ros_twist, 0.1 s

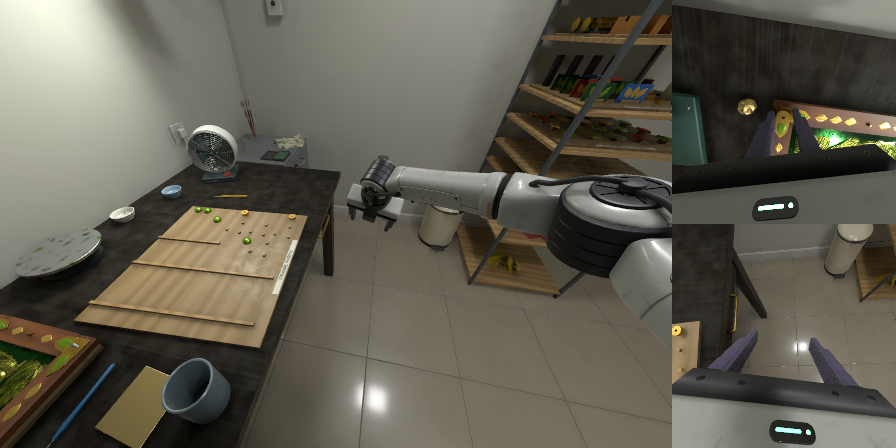R 689 -21 86, 52 0 -85, -22 -97 -14, 96. L -61 820 62, 0 0 -100, 98 21 0, 32. Base. Camera 154 11 527, 75 10 -65, 14 -99 0

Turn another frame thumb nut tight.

right_twist: {linear: {x: 0.000, y: 0.000, z: 0.000}, angular: {x: 0.00, y: 0.00, z: 0.00}}
right_gripper: {position: 0.096}
left_twist: {linear: {x: 0.007, y: 0.002, z: 0.001}, angular: {x: 0.00, y: 0.00, z: 0.32}}
left_gripper: {position: 0.040}
cmd_vel: {linear: {x: 0.000, y: 0.000}, angular: {z: 0.00}}
